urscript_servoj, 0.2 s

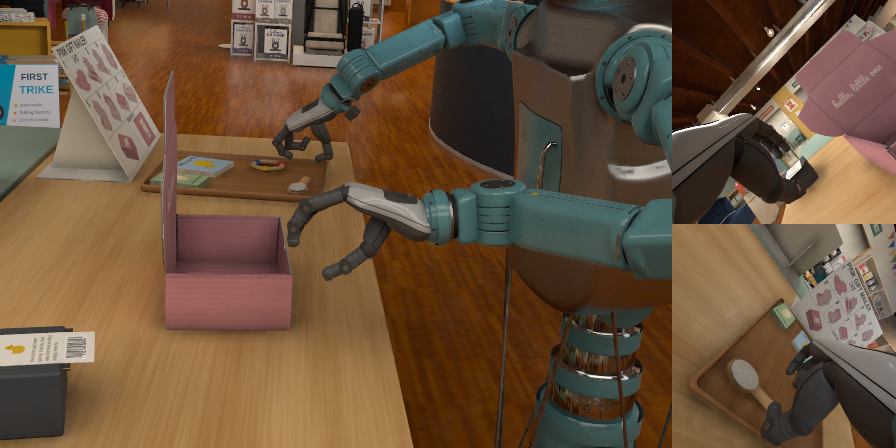R joints 17 92 -29 113 42 -51 55, 451 -514 843, -5 -20 -98, 97 -25 0, 29, tips 16 15 109, 16 75 108, 6 43 75. L joints 18 74 -38 138 -28 -53 92, 503 285 935, 71 -3 -71, -70 3 -71, 46, tips 15 -16 125, 21 -77 125, 4 -77 126. Torso joints 246. Base. Camera 614 1323 1310, -12 -94 -31, -99 11 6
servoj([0.2914, 1.5997, -0.5037, 1.9734, 0.7381, -0.8937, 0.9630]) # right
rq_move(178) # right
set_thumb([0.016, 0.015, 0.109]) # right
set_index([0.016, 0.075, 0.108]) # right
set_middle([0.006, 0.043, 0.075]) # right
servoj([0.3095, 1.2883, -0.6560, 2.4065, -0.4900, -0.9280, 1.6127]) # left
rq_move(132) # left
set_thumb([0.015, -0.016, 0.125]) # left
set_index([0.021, -0.077, 0.125]) # left
set_middle([0.004, -0.077, 0.126]) # left
set_torso([0.246])
set_base([0.000, 0.000, 0.0000])

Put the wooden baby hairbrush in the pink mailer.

servoj([0.2918, 1.6007, -0.5035, 1.9740, 0.7387, -0.8939, 0.9634]) # right
rq_move(206) # right
set_thumb([0.017, 0.023, 0.107]) # right
set_index([0.017, 0.070, 0.108]) # right
rq_move(131) # left
set_middle([0.004, -0.078, 0.126]) # left
